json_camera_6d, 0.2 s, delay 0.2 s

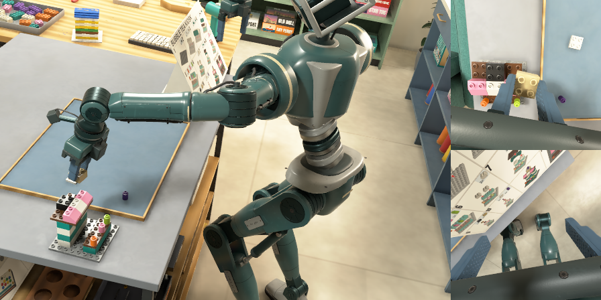R 22 -403 1877, -13 81 56, 66 -35 66, 110. L -350 50 1291, -35 70 62, 38 -49 78, 30. Base. Camera 979, 13 -81 -57
{"right": {"position": [0.022, -0.403, 1.877], "rotation": [-0.736, -0.462, 0.495, 0.664, -0.351, 0.661], "gripper": 0.110}, "left": {"position": [-0.350, 0.050, 1.291], "rotation": [-0.853, -0.513, 0.095, 0.383, -0.491, 0.782], "gripper": 0.030}, "base": [0.000, 0.000, 0.000]}

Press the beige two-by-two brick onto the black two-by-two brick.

{"right": {"position": [0.022, -0.403, 1.877], "rotation": [-0.736, -0.461, 0.495, 0.664, -0.352, 0.660], "gripper": 0.110}, "left": {"position": [-0.373, 0.090, 1.260], "rotation": [-0.900, -0.435, -0.038, 0.223, -0.532, 0.817], "gripper": 0.019}, "base": [0.000, 0.000, 0.000]}
